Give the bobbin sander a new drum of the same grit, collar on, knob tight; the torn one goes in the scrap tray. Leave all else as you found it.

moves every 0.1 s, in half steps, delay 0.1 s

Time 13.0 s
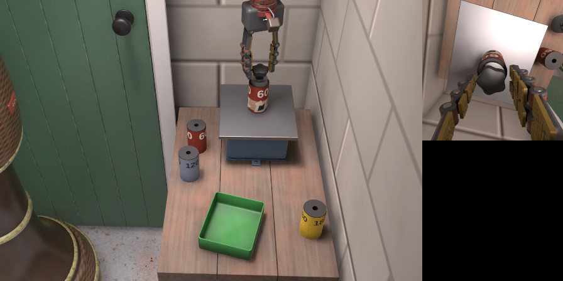C544 R529679506500600500401500484052e434564494

R497496497500614500500
R497496497501614498500
R496498499501614498500
R497496497503614500500
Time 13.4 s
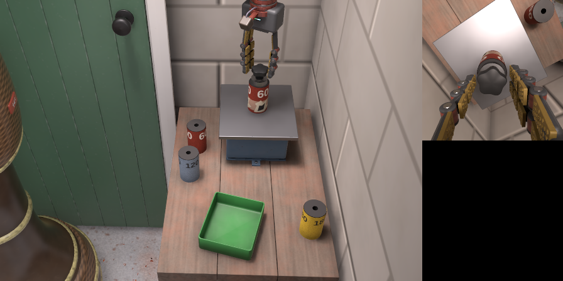C544 R529679506500600500420500560052e434564494

R497496497502614501500
R498496496502616501500
R497498497500616500500
R496498499501614498500
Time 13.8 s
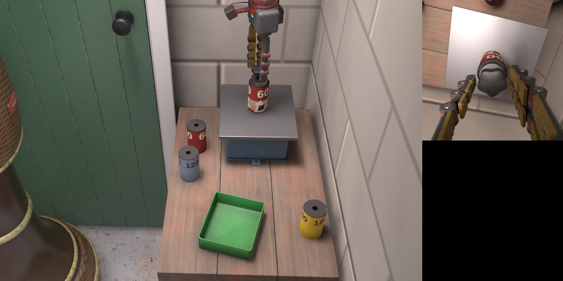C544 R530679506500600500488500599052e434564494

R496496499501614498500
R497494497503614500500
R497496497502614501500
R497498497502614501500
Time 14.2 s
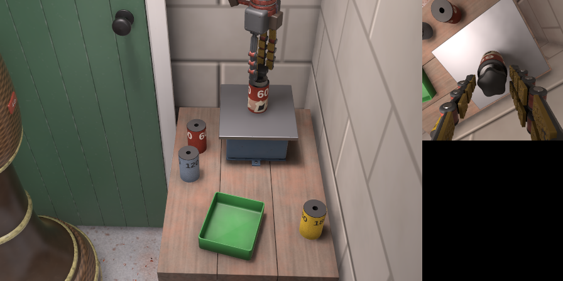C544 R529679506500600500563500577052e434564494

R497498497500614500500
R497496497501614498500
R496496499501614498500
R496496499501614498500
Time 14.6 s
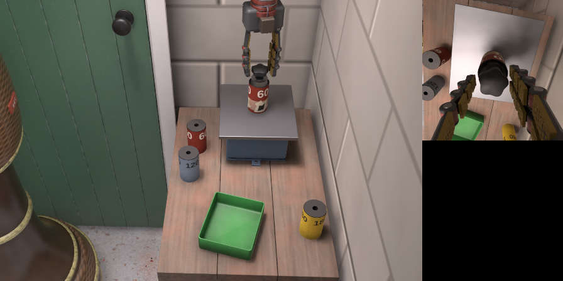C544 R530679506500600500600500508052e434564494

R497496497503614500500
R497496497503614500500
R497496497502614501500
R497496497500586500500
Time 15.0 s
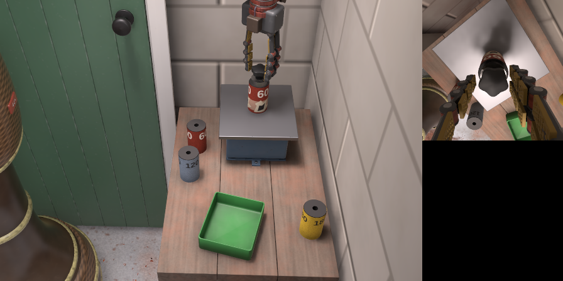C544 R529679506500600501575500433052e434564494

R497496497500544500500
hold
hold
R497496497500498500476
